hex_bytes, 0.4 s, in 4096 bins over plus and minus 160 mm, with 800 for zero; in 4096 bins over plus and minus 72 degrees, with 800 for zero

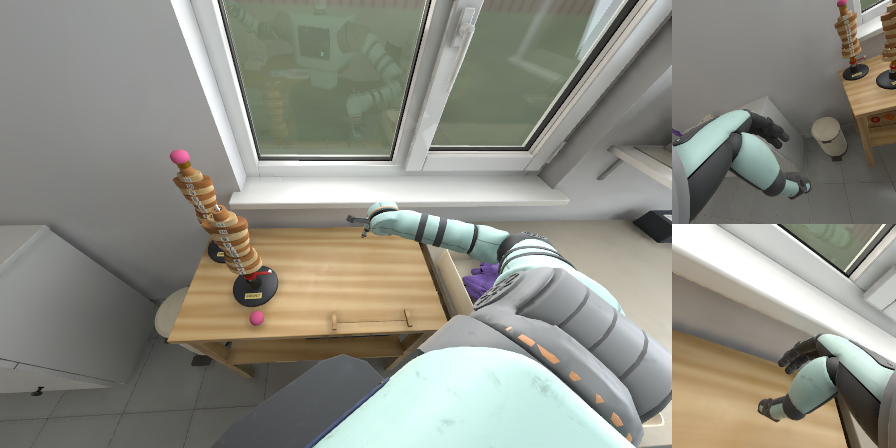R 119 571 494, -21 97 9, 34 -1 94, 46, tips 12 10 104, 18 69 105, 3 69 105. L -528 276 -181, 17 98 11, 54 0 -84, 51, tips 12 -7 104, 18 -71 105, 3 -71 105. Base. Head -33 45. Camera 683, 2 74 67, 100 -3 0

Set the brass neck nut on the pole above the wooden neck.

4B1B85A027AC8179B56C68008008008008008008008008008028047FF8008008005D0800800800800800800800800800800800800800800
